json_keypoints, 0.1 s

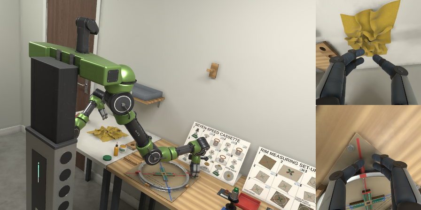R 600 -457 21, -13 -12 -98, -68 -71 18, 17, tips 0 -17 145, 12 17 147, -12 17 146. L 543 340 153, 36 -11 -93, 31 95 0, 18, tips 0 18 145, 12 -17 147, -12 -17 147. Base. Camera -751 -993 914, 79 52 -31, 59 -80 16
{"right": {"points": [615.5, -442.0, 139.1, 612.8, -443.9, 17.7, 587.6, -470.0, 24.3], "thumb": [0.0, -17.4, 145.1], "index": [11.5, 16.5, 146.7], "middle": [-11.5, 16.8, 146.5]}, "left": {"points": [500.1, 353.9, 264.1, 549.1, 358.6, 153.0, 537.4, 322.2, 152.9], "thumb": [0.0, 18.5, 145.3], "index": [11.5, -16.9, 146.6], "middle": [-11.5, -16.9, 146.5]}, "base": [0.0, 0.0, 0.000]}

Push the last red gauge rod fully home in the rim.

{"right": {"points": [618.3, -444.1, 140.0, 615.7, -445.8, 18.6, 590.4, -472.2, 25.2], "thumb": [0.0, -17.7, 146.1], "index": [11.5, 16.3, 146.3], "middle": [-11.5, 16.5, 146.4]}, "left": {"points": [500.1, 354.1, 264.0, 549.2, 358.7, 152.9, 537.4, 322.3, 152.8], "thumb": [0.0, 17.8, 145.3], "index": [11.5, -16.3, 146.7], "middle": [-11.5, -17.2, 146.4]}, "base": [-0.1, -0.1, 0.000]}
